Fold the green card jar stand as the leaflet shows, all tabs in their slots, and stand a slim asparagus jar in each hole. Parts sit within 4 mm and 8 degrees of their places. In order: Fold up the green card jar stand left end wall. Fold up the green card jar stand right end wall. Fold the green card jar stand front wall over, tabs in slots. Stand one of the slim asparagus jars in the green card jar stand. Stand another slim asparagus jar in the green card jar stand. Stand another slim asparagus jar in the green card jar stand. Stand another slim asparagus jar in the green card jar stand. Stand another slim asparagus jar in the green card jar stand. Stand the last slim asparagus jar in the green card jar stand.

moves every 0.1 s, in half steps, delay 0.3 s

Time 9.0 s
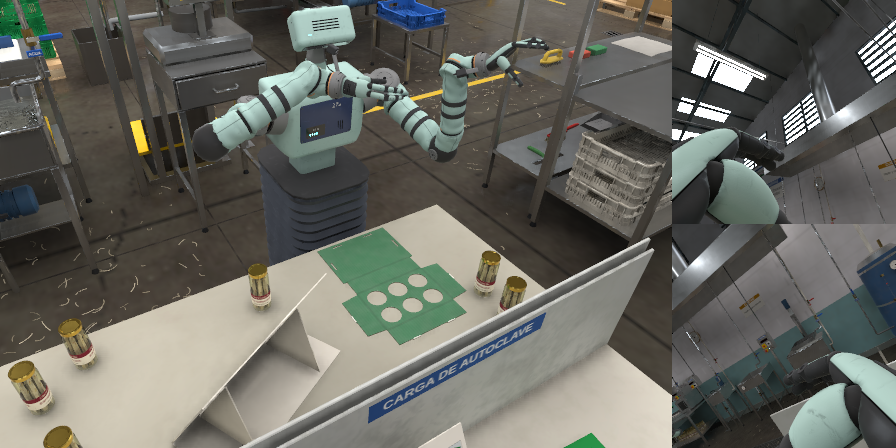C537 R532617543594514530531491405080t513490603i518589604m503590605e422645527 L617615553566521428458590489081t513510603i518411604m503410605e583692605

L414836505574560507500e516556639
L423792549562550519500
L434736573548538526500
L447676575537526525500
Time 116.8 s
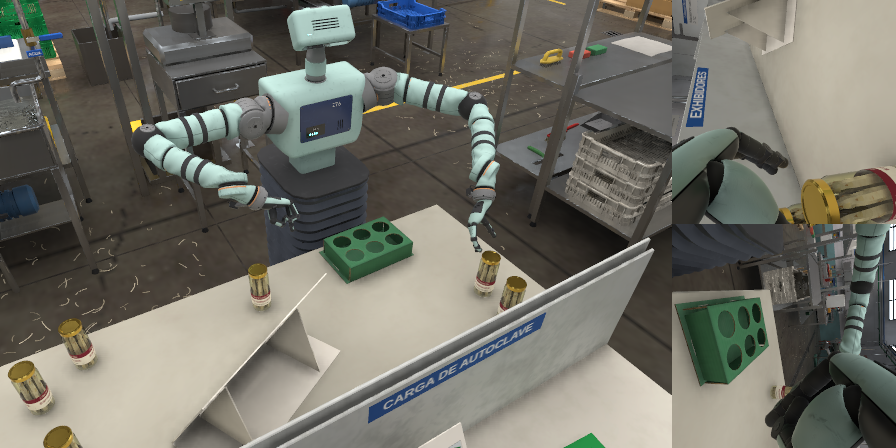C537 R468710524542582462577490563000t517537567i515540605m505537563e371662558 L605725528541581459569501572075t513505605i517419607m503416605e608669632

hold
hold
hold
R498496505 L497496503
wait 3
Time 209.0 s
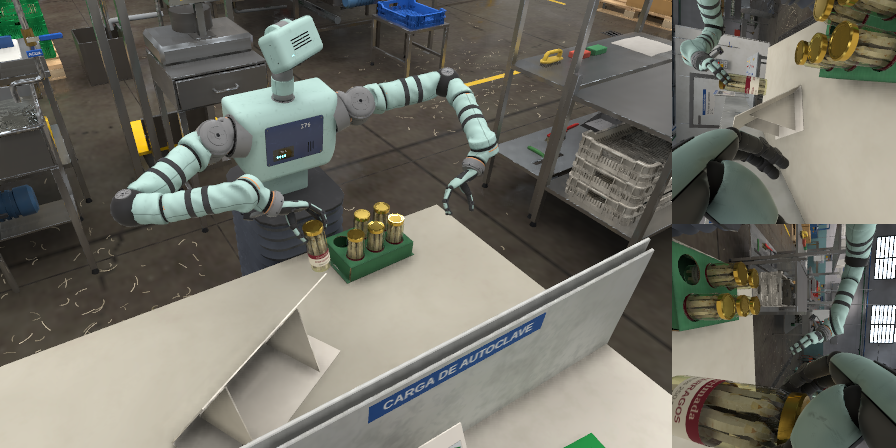C537 R487695503557574463567485573047t513508605i518568605m504568605e374675499 L588710547513582444593510535065t513499605i518422605m503422605e586654645

R553494587498468497500
R544494588498468497500
R534494587498468497500
R514494590498468497500e560504493
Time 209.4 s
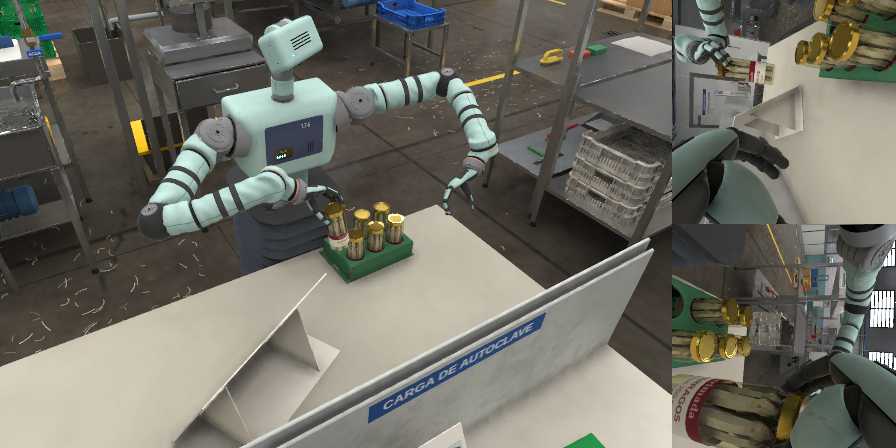C537 R499695523565572477547486587047t513508605i518568605m504568605e391681493 L588711547513582444593510535065t513499605i518422605m503422605e586654645

R494494591501468497500e543502497
R477502583501470497500
R469516574499474498500
R473540555499482498500
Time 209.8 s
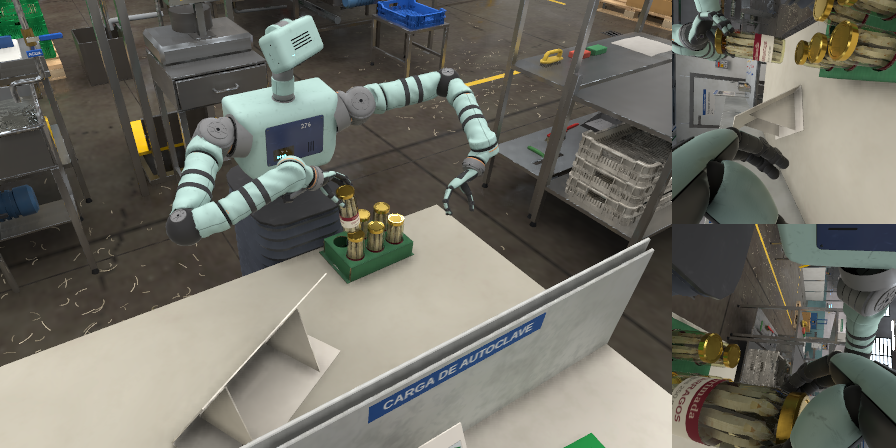C537 R506695544570571492524487596047t513508605i518568605m504568605e408683490 L588711547513582444593510535065t513499605i518422605m503422605e586654645

R481560533502488499500
R489570516
R494572506
R496562500
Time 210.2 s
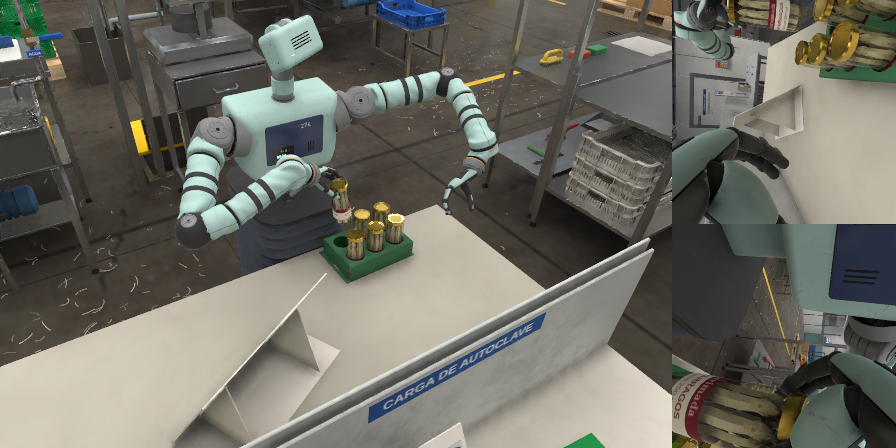C537 R501702558571570503508488599047t514508605i518568605m504568605e412687492 L588711547513582444593510535065t513499605i518422605m503422605e586654645

R496546500
R496524500e495506503
hold
hold
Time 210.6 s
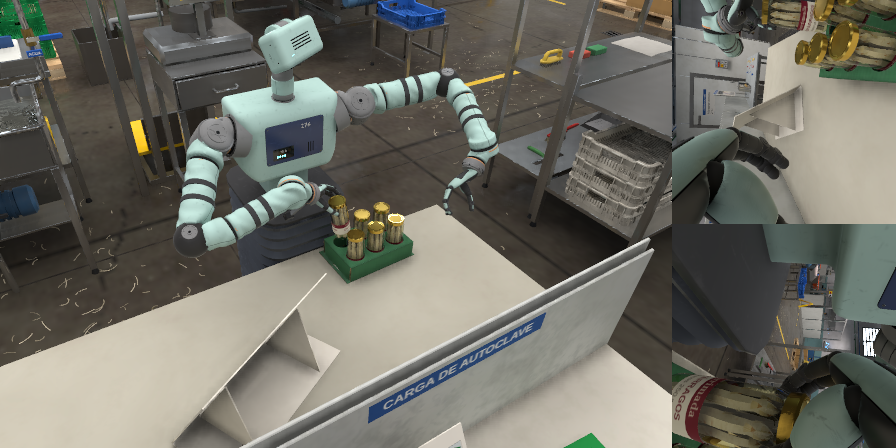C537 R500718559571570505506487599047t514508605i518568605m504568605e409697495 L588711547513582444593510535065t513499605i518422605m503422605e586654645

hold
hold
hold
hold
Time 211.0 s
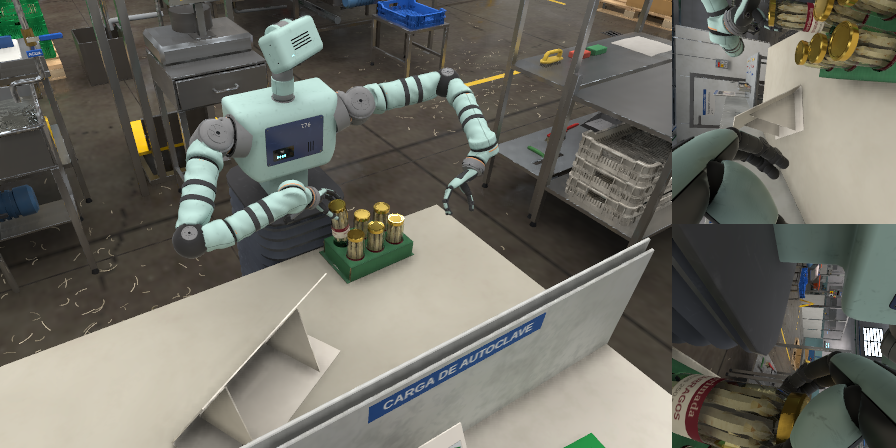C537 R500720559571570505506487599047t514508605i518568605m504568605e408698496 L588711547513582444593510535065t513499605i518422605m503422605e586654645

R496494500
hold
R496496500
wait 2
R498498501
R502500499
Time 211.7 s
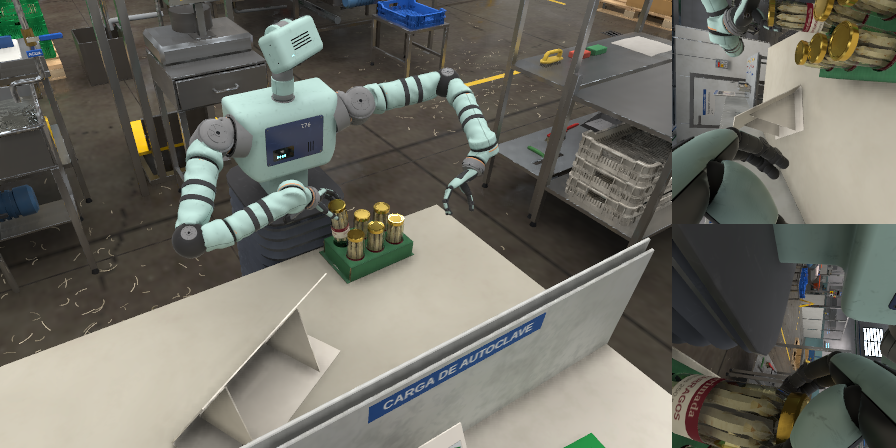C537 R500720559571570505506487599047t514508605i518568605m504568605e408698496 L588711547513582444593510535065t513499605i518422605m503422605e586654645

R502502499
R500504500
R498506501
R494506499
R491502496
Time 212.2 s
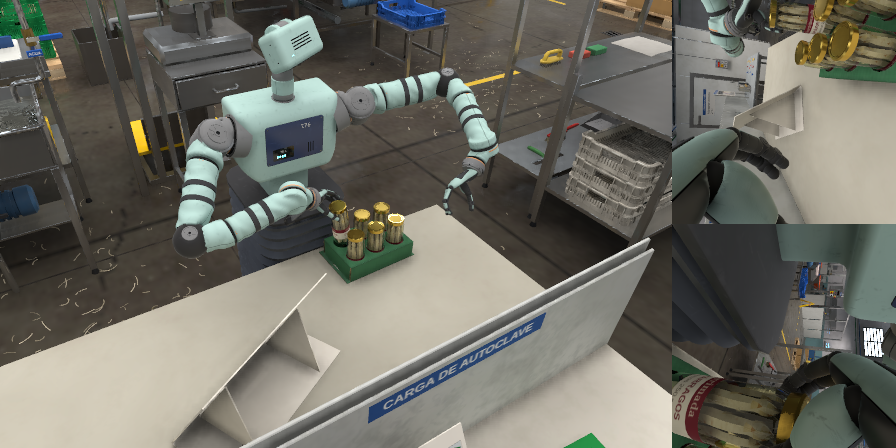C537 R500721558571570505506487599047t514508605i518568605m504568605e408698496 L588711547513582444593510535065t513499605i518422605m503422605e586654645

R488498496
R490498495
R493500497
R497504502
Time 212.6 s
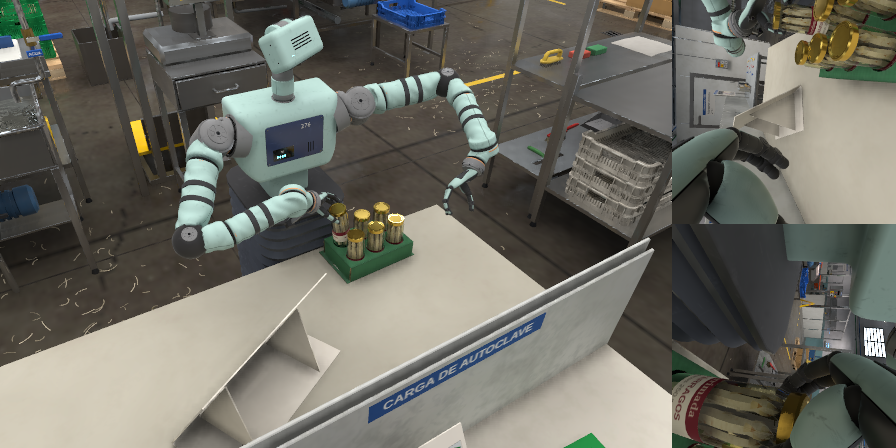C537 R500723558571570505506487599047t514508605i518568605m504568605e407699496 L588711547513582444593510535065t513499605i518422605m503422605e586654645

R499506503
R499506503
R497502502
hold
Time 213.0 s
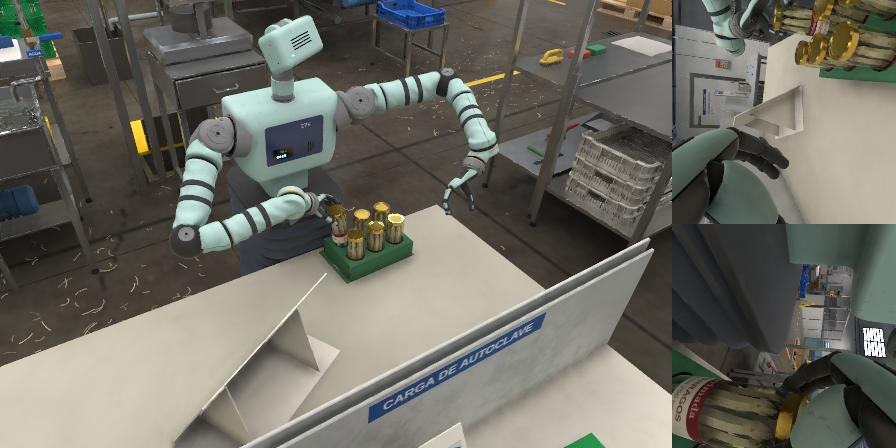C537 R499724557571570505506487599047t514508605i518568605m504568605e405699497 L588711547513582444593510535065t513499605i518422605m503422605e586654645

hold
R505512508492500510500
R512526516486500519500
R514530519482500521500
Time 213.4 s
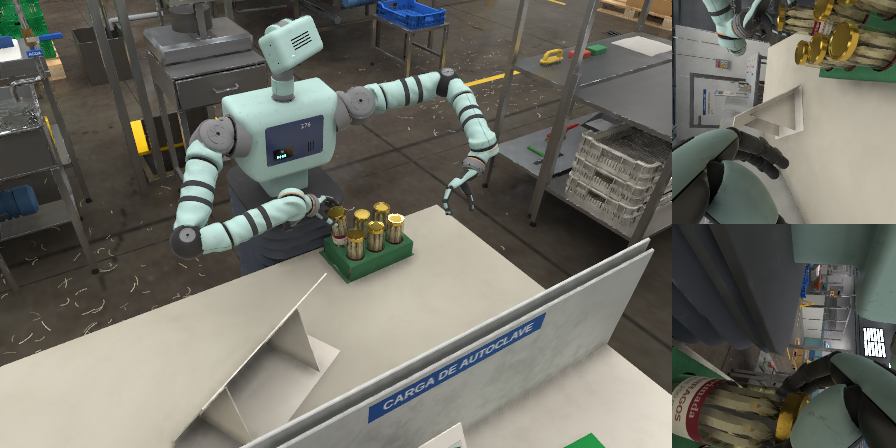C537 R500725558571570505506487599047t514508605i518568605m504568605e405700497 L588711547513582444593510535065t513499605i518422605m503422605e586654645

R512532516484500520500
R506528510490500514500
R500520507493500507500
R496512505t499529494m500489497
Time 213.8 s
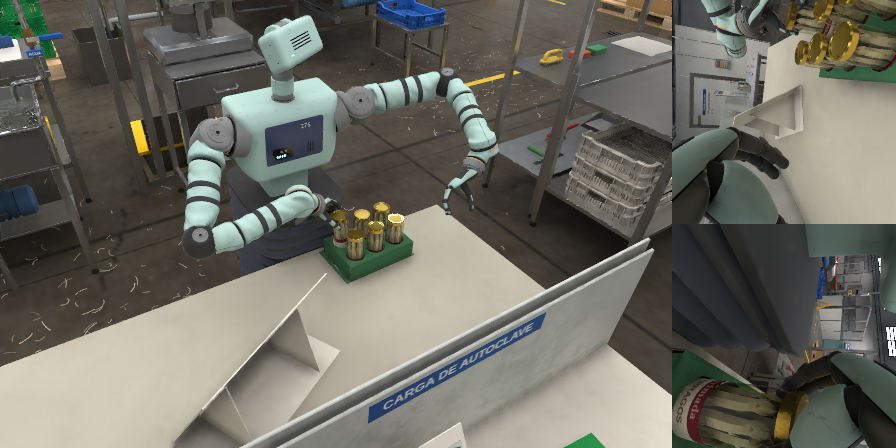C537 R502731560563577498507497600047t514508605i518568605m504568605e415700497 L588711547513582444593510535065t513499605i518422605m503422605e586654645

R497504502
R497500502
hold
hold
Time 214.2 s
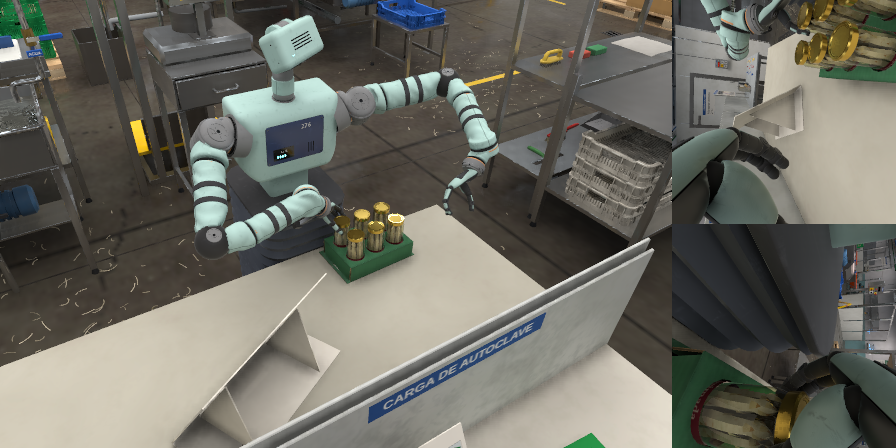C537 R503737561558581493507504600047t514508605i518568605m504568605e420701498 L588711547513582444593510535065t513499605i518422605m503422605e586654645

hold
R498500501t500515498i500491499m500494498
R498504501t501500500i500499500m500499500
R496502500t500499500i500501500m500501500
Rt501499500i500502500m500502500
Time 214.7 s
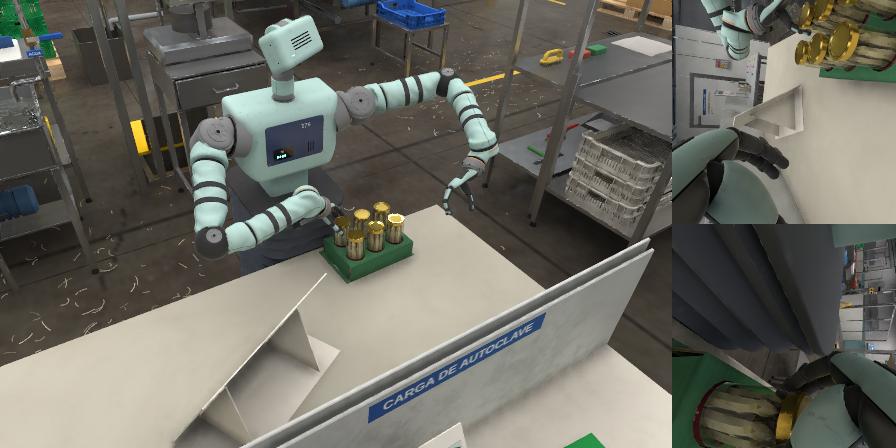C537 R503738562558581493507503600047t513508605i518568605m504568605e420701498 L588711547513582444593510535065t513499605i518422605m503422605e586654645

Rt501500500i500503500m500503500
Rt501499500i500503500m500503500
Rt501494500i500508500m500508501
Rt501494500
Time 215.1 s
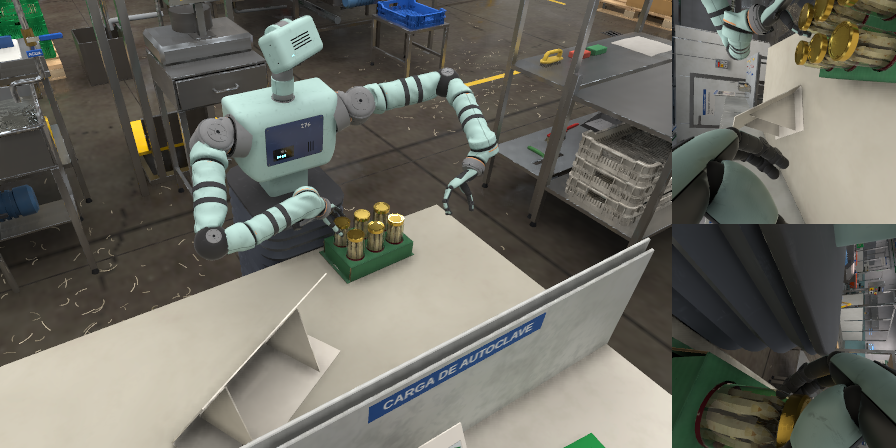C537 R503738561558581493507503600052t512505604i518569605m503569605e420701498 L588711547513582444593510535065t513499605i518422605m503422605e586654645

Ri500505500
R498498501t500499500
R498494501t500499500i500503500m500504500
R494468499t500494500i500508500m500509500e505478490
